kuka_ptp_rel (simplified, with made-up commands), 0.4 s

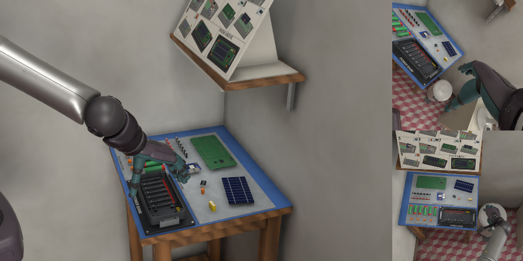R joints 15 5 -27 116 -136 -39 109, 423 -202 194, 0 0 -100, 100 0 0, 96, tips 15 -12 123, 21 106 124, 4 106 125, -13 107 122, -28 104 102. Torso joints 615. Base. Camera -9 -928 771, 53 71 -47, 80 -60 0

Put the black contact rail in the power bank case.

PTP_REL {A1 0.13, A2 -0.18, A3 0.22, A4 0.07, A5 -0.23, A6 0.02, A7 0.23}
SET_torso({t1 -35.7})
